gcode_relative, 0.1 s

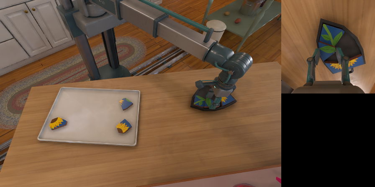R 929 94 44, 0 0 -100, -76 65 0, 49. Camera 1006 -381 627, -45 35 -82, 62 78 -1

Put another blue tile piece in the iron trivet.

G91 G1 X0.0 Y0.0 Z-2.0 A0.0 B0.0 C0.0 S38.9
